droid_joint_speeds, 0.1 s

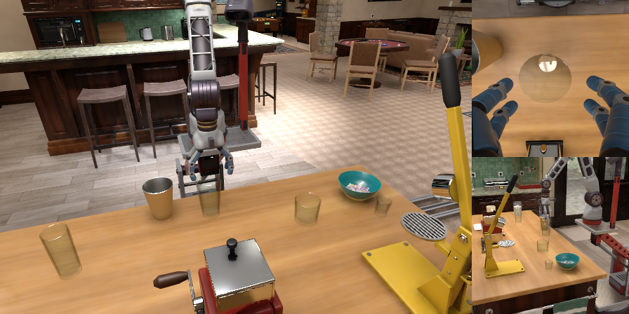R joints 10 13 129 0 37 -100, 599 -69 181, 1 0 -100, 0 100 0, 100, tips 18 -58 146, 18 58 147, -18 58 147, -18 -58 147. Torso joints 535. Base. Camera 1404 -209 673, -85 24 -48, 28 96 -2

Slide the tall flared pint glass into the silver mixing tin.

[0.09, 0.02, 0.11, 0.00, -0.14, -0.09, 0.21, 0.000, 0.000, 0.000, 0.000, 0.000, 0.000, 0.000, 0.000, 0.000, 0.000, 0.000, 0.000, 0.000, 0.000, 0.000, 0.00]
